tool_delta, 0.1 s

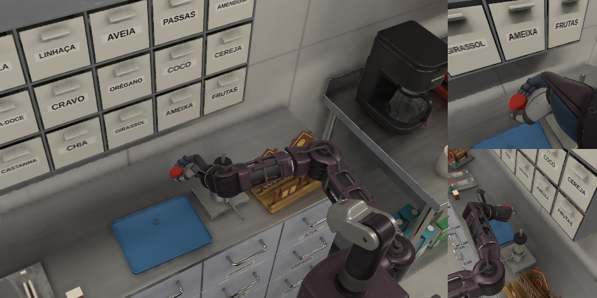R -58 1126 947, -76 64 10, 13 0 99, 31, tips 12 17 104, 19 61 105, 4 60 105, -8 35 48, -18 35 43. Base. Camera 1322, 5 73 68, 100 -6 0

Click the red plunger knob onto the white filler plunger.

R496529449501500500485t503528491i499486496m500487495r500500500l500500500
